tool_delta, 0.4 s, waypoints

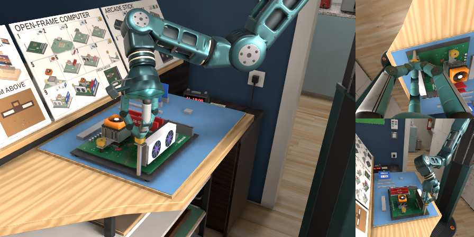R -58 418 836, -1 100 -1, -34 0 94, 0, tips 0 -7 153, 7 4 153, -7 4 153. Base. Camera 563, 3 41 91, 100 -7 0

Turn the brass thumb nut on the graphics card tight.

R499500513500498576510t500518490i478488485m521488485
